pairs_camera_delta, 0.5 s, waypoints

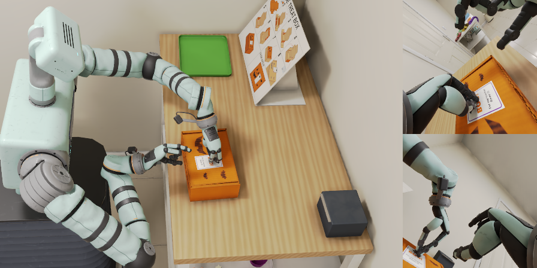R -54 66 1540, 91 18 38, 41 -58 -71, 36, tips 13 6 105, 13 73 106, 5 37 62. L 33 78 1632, 2 67 74, -47 -65 60, 0, tips 10 -36 102, 20 -40 105, 3 -41 105. Base. Camera 2190, 6 -68 -73

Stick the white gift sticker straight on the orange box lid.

R: position x=+2 y=+9 z=-43 rotation rx=-0.4 ry=+0.4 rz=+0.0 grip=+25 thumb thumb_x=+0 thumb_y=-17 thumb_z=-2 index index_x=+0 index_y=+16 index_z=-2 middle middle_x=+0 middle_y=+0 middle_z=+0 | L: position x=-27 y=-2 z=-8 rotation rx=+0.1 ry=-0.1 rz=+0.1 thumb thumb_x=+0 thumb_y=-1 thumb_z=+0 index index_x=+0 index_y=+0 index_z=+0 middle middle_x=+0 middle_y=+0 middle_z=+0 | base forward=+0 left=+0 turn_left=+0.0
